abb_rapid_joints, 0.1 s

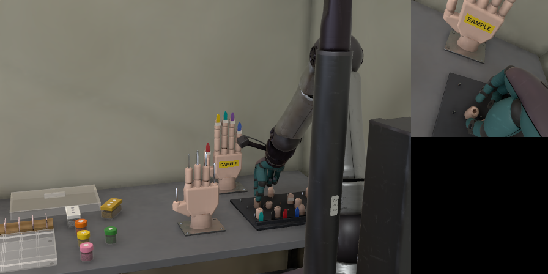R joints 17 20 3 112 10 10 2, 553 -88 48, 7 16 -99, 93 -38 0, 16, tips 15 25 125, 15 69 125, 6 44 74, -10 40 66, -22 39 60. Torso joints 539. Camera -708 657 616, 88 -40 -27, -42 -91 1
MoveAbsJ [16.7,19.8,3.2,112.1,9.8,10.1,2.5], vmax, fine, tool0;
g_MoveTo 16.1;
Set_thumb [15.4,25.1,124.6];
Set_index [15.3,68.6,125.0];
Set_middle [6.1,43.6,74.2];
Set_ring [-9.6,40.0,65.8];
Set_little [-21.5,38.8,59.8];
Set_torso [538.6];

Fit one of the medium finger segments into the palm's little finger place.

MoveAbsJ [17.2,21.5,3.9,112.8,10.0,7.7,2.1], vmax, fine, tool0;
g_MoveTo 16.0;
Set_thumb [15.0,24.4,124.7];
Set_index [15.1,68.4,125.0];
Set_middle [5.7,43.9,73.5];
Set_ring [-9.7,39.9,65.8];
Set_little [-21.3,38.7,59.7];
